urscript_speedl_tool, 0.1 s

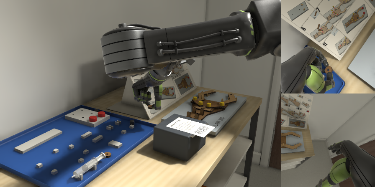R 532 88 1046, 0 100 0, -29 0 96, 96, tips 15 -12 123, 21 106 124, 4 106 125, -13 107 122, -28 104 102. L 33 385 949, 1 100 0, 56 -1 -83, 8, tips 18 -30 107, 18 -62 108, 6 -44 65, -10 -42 58, -22 -41 52. Base. Camera 450, 0 33 94, 100 0 0

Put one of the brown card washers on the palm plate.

speedl(in_tool([0.000, 0.000, 0.000, 0.00, 0.00, 0.00]), a=5) # right
rq_move(0) # right
set_thumb([0.000, 0.000, 0.000]) # right
set_index([0.000, 0.000, 0.000]) # right
set_middle([0.000, 0.000, 0.000]) # right
set_ring([0.000, 0.000, 0.000]) # right
set_little([0.000, 0.000, 0.000]) # right
speedl(in_tool([0.226, 0.042, 0.005, -0.01, 0.05, 0.25]), a=5) # left
rq_move(255) # left
set_thumb([0.000, 0.000, 0.000]) # left
set_index([0.000, 0.000, 0.000]) # left
set_middle([0.000, 0.000, 0.000]) # left
set_ring([0.000, 0.000, 0.000]) # left
set_little([0.000, 0.000, 0.000]) # left
set_base([0.000, 0.000, 0.00])
